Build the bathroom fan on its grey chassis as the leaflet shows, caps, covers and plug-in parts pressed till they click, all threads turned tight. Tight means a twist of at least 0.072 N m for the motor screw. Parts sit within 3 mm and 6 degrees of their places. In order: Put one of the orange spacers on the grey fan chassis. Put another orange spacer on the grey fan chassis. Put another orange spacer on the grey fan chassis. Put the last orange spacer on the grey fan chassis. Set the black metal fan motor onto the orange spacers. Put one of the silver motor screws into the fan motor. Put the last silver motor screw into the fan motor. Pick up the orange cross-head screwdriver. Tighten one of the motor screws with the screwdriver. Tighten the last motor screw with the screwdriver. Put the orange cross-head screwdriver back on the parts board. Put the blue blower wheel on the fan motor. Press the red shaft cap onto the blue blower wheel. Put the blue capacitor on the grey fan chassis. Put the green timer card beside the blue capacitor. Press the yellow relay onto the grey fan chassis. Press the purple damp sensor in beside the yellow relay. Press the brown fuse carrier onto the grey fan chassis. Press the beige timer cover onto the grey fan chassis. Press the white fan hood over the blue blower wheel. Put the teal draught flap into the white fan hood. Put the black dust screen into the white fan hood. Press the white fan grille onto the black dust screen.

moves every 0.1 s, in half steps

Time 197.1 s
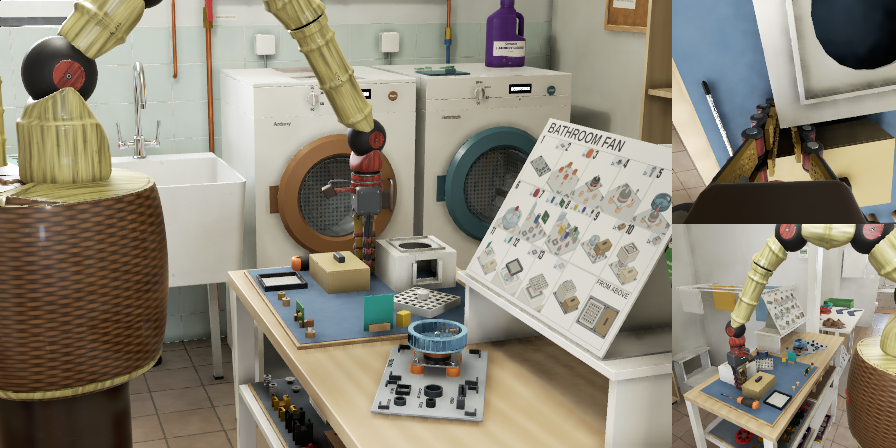C514 R517645748500600500515500401013e462491717

hold
hold
hold
R499478497
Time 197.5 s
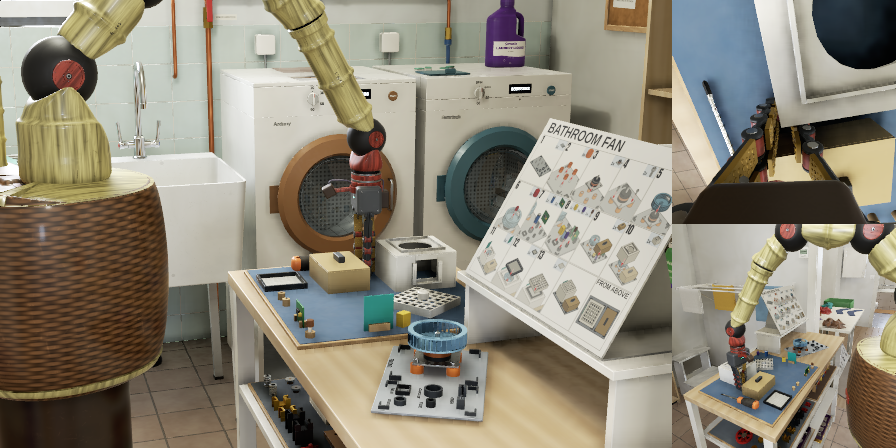C514 R516645748500600500515500401013e461491717

R499454497
R499422497
R497404492
R501394483
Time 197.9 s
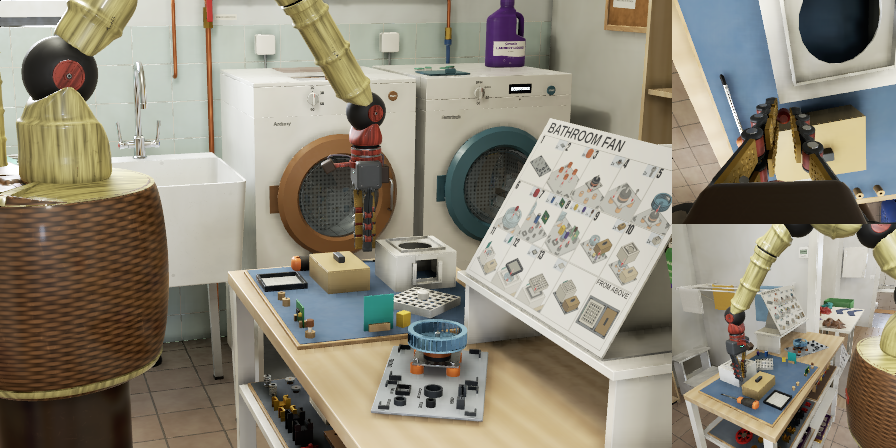C514 R517629747501600500515500401013e457481714

R505400471
R507424457
R512450442
R515478421
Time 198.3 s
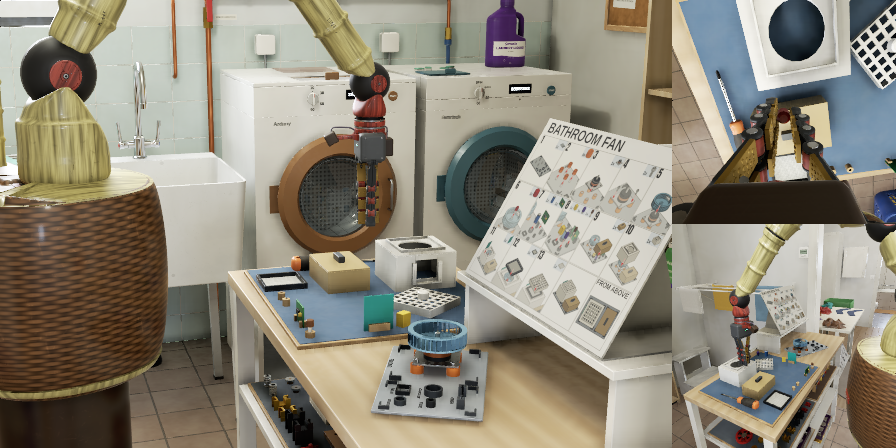C514 R518615737500600500515500401013e453470707

R520494406
R518506391
R521504386
R520504383
